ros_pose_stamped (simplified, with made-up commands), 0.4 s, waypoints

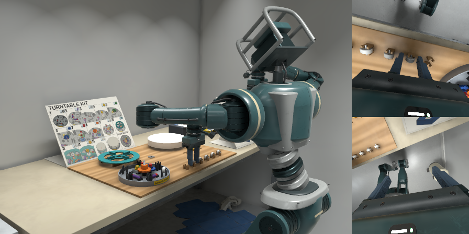R 307 -293 263, -1 0 -100, 0 -100 0, 110. L 371 83 33, 0 0 -100, -12 99 0, 35. Base. Camera -626 1130 531, 71 -67 -20, -68 -73 1
right_pose: {position: {x: 0.3065, y: -0.2929, z: 0.2634}, orientation: {x: -1.000, y: 0.001, z: 0.004, w: 0.002}}
right_gripper: {position: 0.1100}
left_pose: {position: {x: 0.3712, y: 0.0825, z: 0.0328}, orientation: {x: 0.062, y: -0.998, z: -0.001, w: 0.000}}
left_gripper: {position: 0.0354}
base: {forward: 0.0000, left: 0.0000, turn_left: 0.000}

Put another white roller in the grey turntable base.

right_pose: {position: {x: 0.3065, y: -0.2928, z: 0.2634}, orientation: {x: -1.000, y: 0.001, z: 0.004, w: 0.002}}
left_pose: {position: {x: 0.3713, y: 0.0825, z: 0.0318}, orientation: {x: 0.062, y: -0.998, z: -0.001, w: 0.000}}
left_gripper: {position: 0.0004}
base: {forward: 0.0000, left: -0.0001, turn_left: 0.000}
